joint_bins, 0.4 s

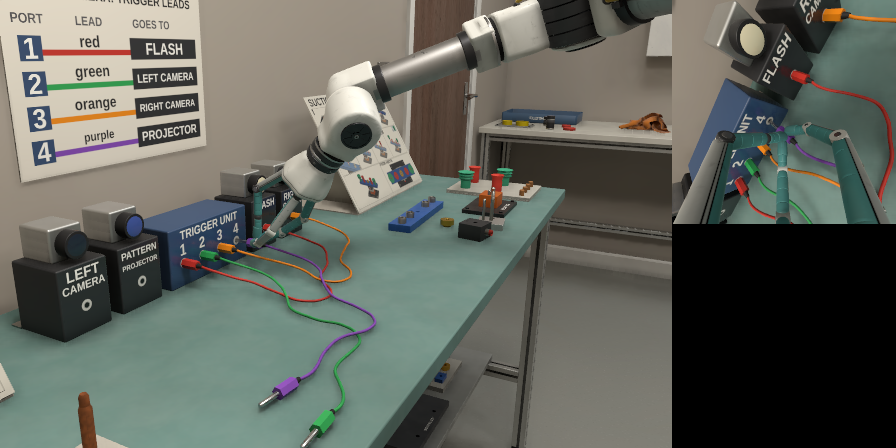R joints 85 26 -108 67 -119 35 47, 793 -75 50, 64 16 -75, -73 -19 -66, 1, tips 0 -1 193, 10 2 198, -10 3 198. Torso joints 438. Base. Camera -27 539 371, 68 -67 -28, -70 -71 0

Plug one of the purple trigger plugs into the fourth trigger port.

126 124 129 118 135 126 119 35 128 128 128 128 128 128 128 128 128 128 128 128 128
